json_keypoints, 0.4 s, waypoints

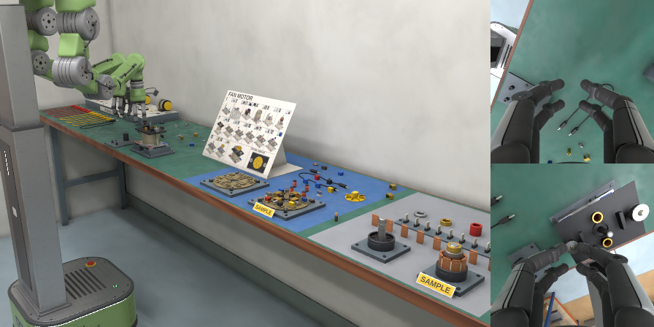R 402 21 131, 1 -1 -100, -46 -89 0, 12, tips 18 -14 147, 18 13 146, -18 14 147, -18 -14 147. L 462 317 108, 0 0 -100, 85 53 0, 23, tips 19 19 146, 18 -20 146, -18 -19 146, -18 19 146. Base. Camera -642 -2010 641, 60 74 -30, 78 -63 -2
{"right": {"points": [400.5, 22.6, 250.9, 409.3, 35.4, 130.9, 394.7, 7.1, 131.0], "thumb": [17.9, -14.4, 146.8], "index": [18.4, 13.4, 145.9], "middle": [-18.4, 13.5, 146.6], "ring": [-18.4, -14.1, 146.7]}, "left": {"points": [462.6, 316.7, 228.2, 480.5, 328.5, 108.2, 443.9, 305.7, 108.3], "thumb": [18.6, 19.4, 146.4], "index": [18.4, -19.8, 146.4], "middle": [-18.4, -19.4, 146.4], "ring": [-18.4, 19.0, 146.1]}, "base": [0.0, 0.0, 0.000]}

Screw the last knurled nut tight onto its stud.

{"right": {"points": [414.8, 32.7, 246.5, 430.8, 33.5, 126.4, 397.6, 29.6, 126.6], "thumb": [17.9, -14.3, 146.8], "index": [18.4, 15.5, 147.9], "middle": [-18.4, 13.8, 146.7], "ring": [-18.4, -14.4, 146.6]}, "left": {"points": [462.8, 317.2, 228.0, 480.6, 328.9, 108.0, 444.2, 306.1, 108.1], "thumb": [19.3, 19.1, 146.1], "index": [18.4, -19.7, 146.4], "middle": [-18.4, -19.5, 146.4], "ring": [-18.4, 18.7, 146.2]}, "base": [0.0, 0.1, 0.000]}
